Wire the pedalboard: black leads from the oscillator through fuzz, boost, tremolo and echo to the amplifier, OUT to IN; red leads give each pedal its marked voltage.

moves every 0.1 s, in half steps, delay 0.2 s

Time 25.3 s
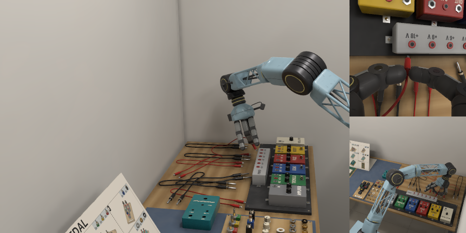C515 R576660698523591466469474409002t500486658i530605671m500512661r470605671e607571621

R502456488533548521500t500511493i500494503m500482489r500494503
R513466479534544519500t500513492m500480487e552416407
R521480472530540516500t500514491m500478485
R526492468529538512500t500516490i500498501m500476483r500498501e553434409
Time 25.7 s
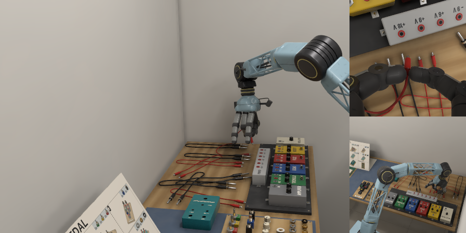C515 R574651697500599483442486420002t500486658i530598675m500511661r470598675e614557608

R527498465530536509500e565436417
R525504466528530506500e563446433
R516518476519520503500m500475483e524476449
R506524489511510500500e488502466
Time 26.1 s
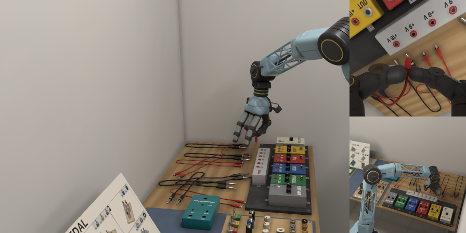C515 R580650691489599506422496438002t500486658i530595676m500512661r470595676e626542589

R500516496e484508483
Rt500514491i500498501m500478485r500498501
Rt500511494i500496502m500483490r500496502
Rt500508495m500487492
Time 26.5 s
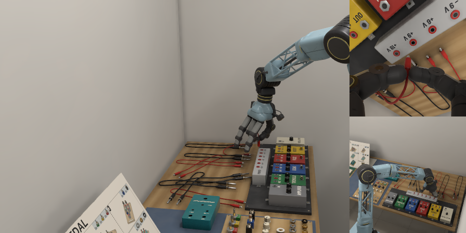C515 R581653688490598514418499443002t500486659i530595676m500512661r470595676e628539581

Ri500499500r500499500
hold
Ri500502499r500502499
hold
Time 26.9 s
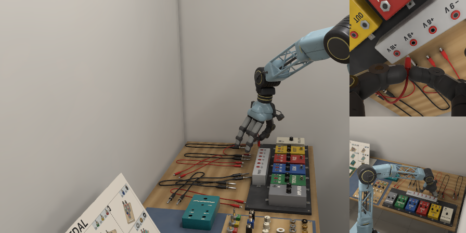C515 R581653688490599514418499443002t500486659i530592677m500512661r470592677e628539581

hold
hold
hold
hold
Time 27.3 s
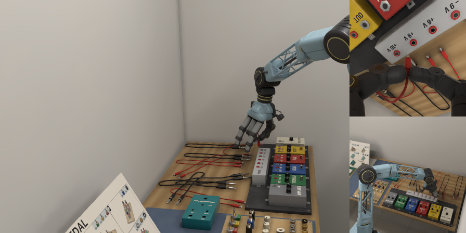C515 R581653688490599514418499443002t500486659i530594677m500512661r470594677e628540581

hold
hold
hold
hold
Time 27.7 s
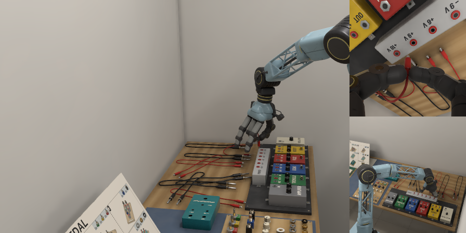C515 R581653688490599514418499443002t500486659i530594677m500512661r470594677e628540581

hold
hold
hold
hold
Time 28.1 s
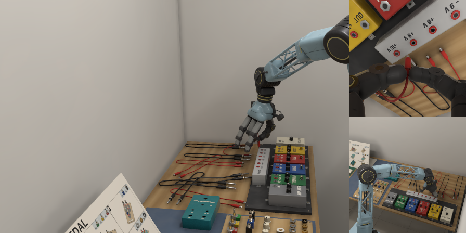C515 R581653688490599514418499443002t500486659i530594677m500512661r470594677e628540581

hold
hold
hold
R503502503
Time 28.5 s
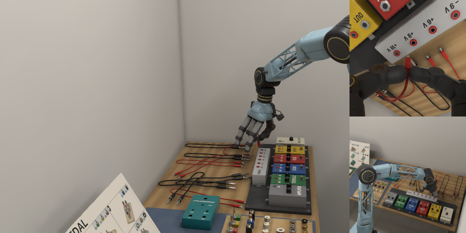C515 R581653688490599514418499443002t500486659i530594677m500512661r470594677e628540581

R507502506502500499500
R509502507
R509502507501500497500
R509502507
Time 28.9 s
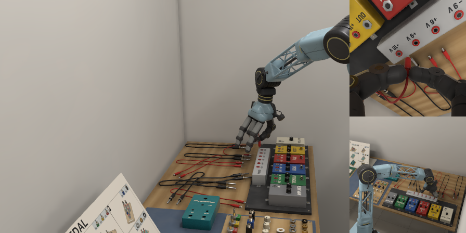C515 R582654689490598514418500443002t500486659i530594677m500512661r470594677e628540581

R509502505502500499500
R509502505502500499500e492506492
R507502506502500499500e486510493
R503506503e484510494
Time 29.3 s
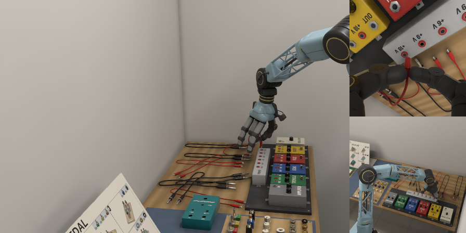C515 R584654690491598515418501443002t500486659i530594677m500512661r470594677e628540581

R503508503e485510495
R499510503e487510499
R498510505e488506503
R500508504e493504505
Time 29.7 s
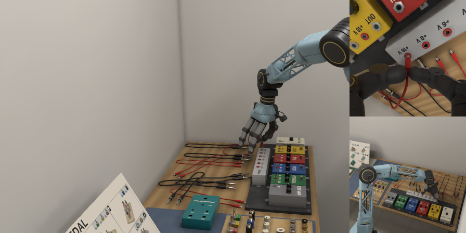C515 R585656691492598516418502443002t500486659i530594677m500512661r470594677e625542580

R498508501499500498500e495504504
R499510498t500510494i500501500m500484491r500501500
R500514500496500495500t500511493m500482489
R500516500493500494500t500512492m500480487
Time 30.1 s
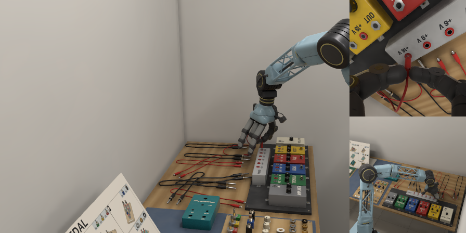C515 R585657692492598516418502443002t500486658i530594677m500512661r470594677e623543581

R500518500494500496500t500514491m500478486
R500500500500500500500t500516490m500475484
Rm500475484
Rm500475483
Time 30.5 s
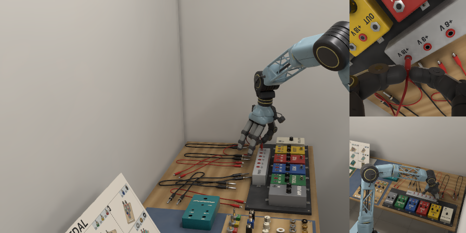C515 R585658692495599513418503443002t500486658i530595676m500512660r470595676e621545582

hold
hold
hold
Ri500499500m500476484r500499500
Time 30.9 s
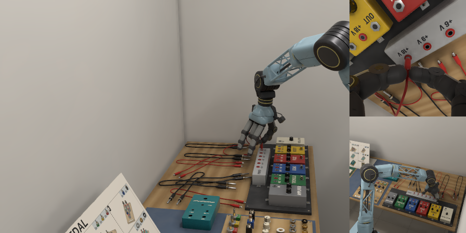C515 R585658692494599513418503443002t500486659i530595676m500512661r470595677e621545582

R502506499498500501500t500512492i500498500m500481488r500498500
R500514500496500502500t500511493m500483490
R500522500494500500500t500512492i500501500m500481488r500501500
R499524498494500500500t500514491m500477486
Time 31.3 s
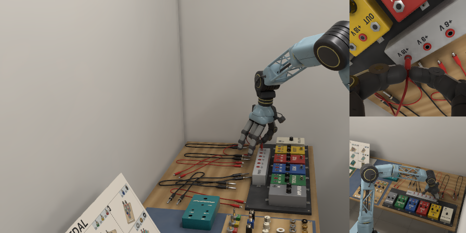C515 R585658692494599513418502443002t500486659i530593677m500512661r470593677e621544582

R501522497t500516490m500474484
R499520498t500518489m500471481
R499520498t500520487m500469478
R499520498t500521486m500467476
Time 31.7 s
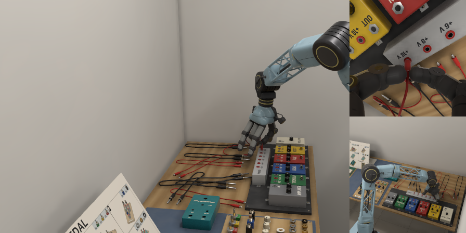C515 R585660692493599510418500443003t500486658i530595677m500512660r470595677e621545584

hold
R497520499
Rm500467477
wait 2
R498512501t500517489i500504498m500472481r500504497
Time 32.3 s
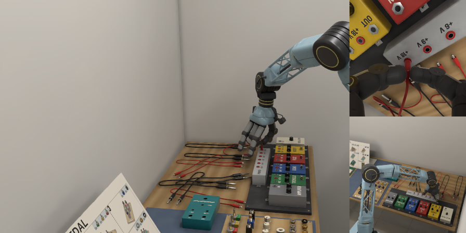C515 R585660692493599510418500443003t500486658i530595677m500512660r470595677e621545584

R500504500t500507495i500516491m500486492r500515491
R500500500t500497499i500527483m500501499r500521488
Rt500494500i500523484m500506500r500522486
R499490503t500494500i500514489m500507500r500518487
R501474502i500506495m500506501
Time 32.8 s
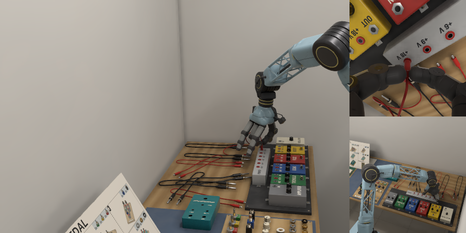C515 R585660692493599510418500443003t500485658i530609669m500512660r470607670e621545584

R500454500t500498501i500503497m500502501
R501440502498500501500
R493442514494486502500i500505496
R480456530491468504500i500503497
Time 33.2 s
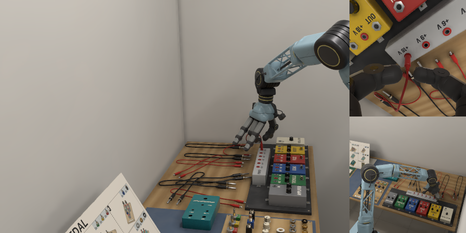C515 R585654692493599510418500443015t500480658i530620661m500518660r470625657e623544583

R474480541488456503500i500506494
R470500543487452501500
R468512544486450502500i500505496
R468516544486450502500
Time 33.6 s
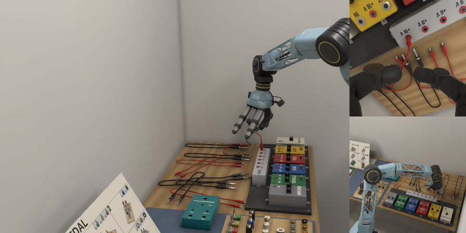C515 R581645697490599502431495428015t500480658i530619662m500518660r470625657e625544591

R471520545486450502500i500505496
R469526541487452499500t500501500i500504496m500499500
R472548538488458498500t500505500m500495500
R476574530490464498500t500502499i500501499m500498499r500499500e475560565
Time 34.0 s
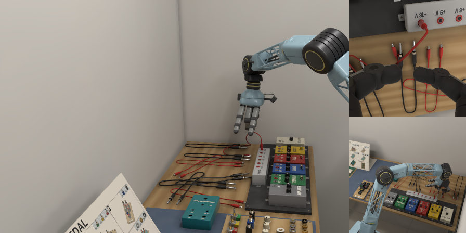C515 R574647706492599488464486408015t500480658i530622659m500518660r470625657e619553609

R485586517496478500500t500500499i500501499m500499500
R494584507t500502500m500498500
R499568498t500501499i500499501m500497499r500501500
R500552500t500499500i500501500m500499500r500501499
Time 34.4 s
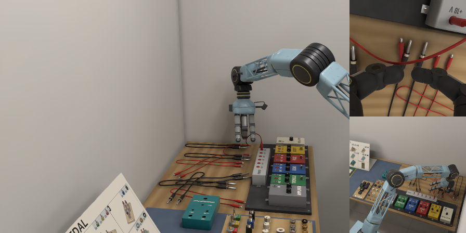C515 R569662713498598480489479403010t500482658i530625657m500515660r470623658e614566623

R502528499500500500500t500502500m500499500
R502508499t500501500i500499501m500498499r500499501
Rt500500501i500499501m500500501r500501500
Rt500501500m500499500
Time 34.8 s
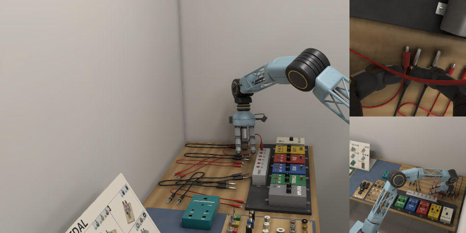C515 R569673713498598480489479403008t500483658i530625656m500513660r470624657e611570625

Rt500502499i500499500m500497499r500498502
Rt500502500i500501499m500500499r500499500
Rt500501500m500501500
Rr500501499
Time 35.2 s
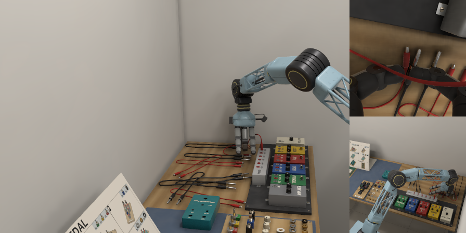C515 R569673713498598480489480403005t500484658i530624658m500512660r470625657e611570625

Rm500501501
hold
hold
hold
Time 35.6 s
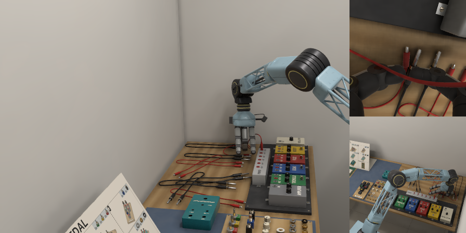C515 R569673713498598480489480403005t500485658i530625657m500513660r470625657e611569625

hold
hold
hold
hold
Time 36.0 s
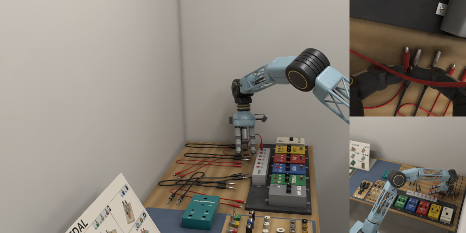C515 R569673713498598480489480403005t500485658i530625657m500513660r470624657e611569625

hold
hold
hold
hold
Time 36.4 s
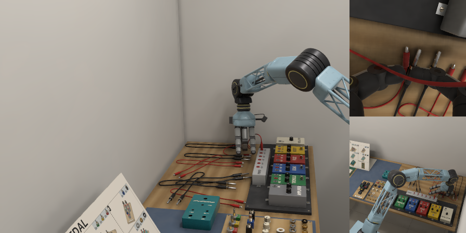C515 R569673713498598480489480403005t500485658i530625657m500513660r470624657e611569625

hold
hold
hold
hold
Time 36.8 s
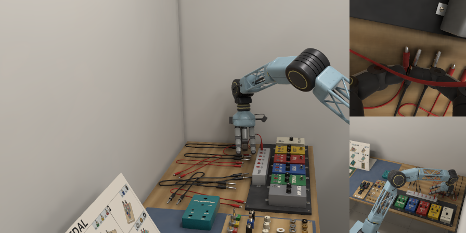C515 R569673713498598480489480403005t500485658i530625657m500513660r470624657e611569625

hold
hold
hold
hold
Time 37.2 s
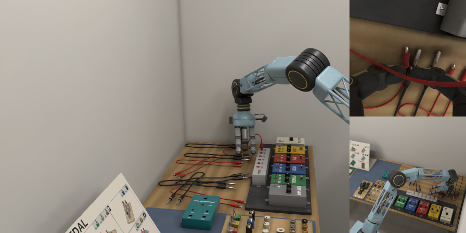C515 R569673713498598480489480403005t500485658i530625657m500513660r470624657e611569625

hold
hold
R502504499502500499500
R506506498
